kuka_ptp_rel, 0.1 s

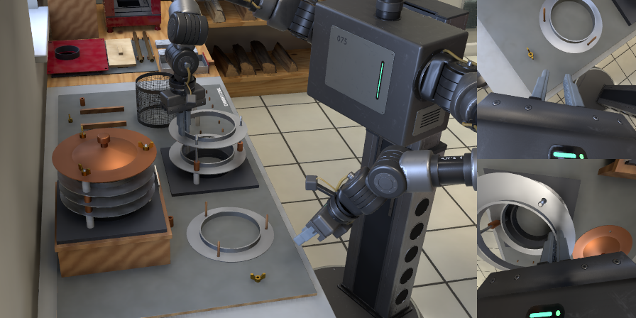R joints 116 37 -120 116 -69 13 -100, 475 -274 154, -2 0 -100, 100 -8 -2, 3. L joints 101 57 -115 123 -38 0 -96, 475 215 121, 20 -55 -81, -94 -35 0, 28. Torso joints 725. Base. Camera 1291 1017 1019, -52 -67 -53, -80 60 3

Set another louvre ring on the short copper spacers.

R: PTP_REL {A1 -1.58, A2 -0.29, A3 -0.67, A4 -0.38, A5 1.04, A6 -1.64, A7 -0.11}
R: GRIP(0.0)
L: PTP_REL {A1 0.01, A2 0.08, A3 -0.01, A4 0.06, A5 0.01, A6 -0.01, A7 -0.04}
